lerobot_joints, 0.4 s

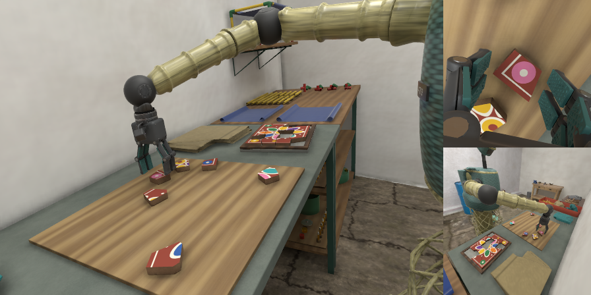R joints 99 24 68 83 101 73 -35, 841 -39 55, 0 -1 -100, 100 2 0, 73. Torso joints 610. Base. Camera 328 579 344, 41 -86 -31, -91 -38 -13
{"j1.pos": 99.0, "j2.pos": 23.8, "j3.pos": 68.1, "j4.pos": 83.3, "j5.pos": 100.5, "j6.pos": 73.4, "j7.pos": -35.0, "grip.pos": 65, "t1.pos": 609.5, "forward.pos": 0.0, "left.pos": 0.0, "turn_left.pos": 0.0}

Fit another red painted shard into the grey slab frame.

{"j1.pos": 98.7, "j2.pos": 23.8, "j3.pos": 67.9, "j4.pos": 83.2, "j5.pos": 100.3, "j6.pos": 73.1, "j7.pos": -35.0, "grip.pos": 65, "t1.pos": 609.5, "forward.pos": 0.0, "left.pos": 0.0, "turn_left.pos": 0.0}
